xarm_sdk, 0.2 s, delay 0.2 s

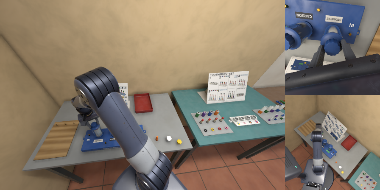R 520 116 166, -1 0 -100, 16 99 -1, 45. Base. Camera 7 102 790, 58 -47 -67, -63 -78 0
arm.set_servo_cartesian([520.4, 115.5, 166.2, -179.7, -0.4, 171.0])
arm.set_gripper_position(344)
base.move(0.0, 0.0, 0.0)

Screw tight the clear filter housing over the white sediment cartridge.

arm.set_servo_cartesian([520.8, 115.4, 166.6, -179.6, -0.5, 171.6])
arm.set_gripper_position(182)
base.move(-0.1, -0.2, 0.0)
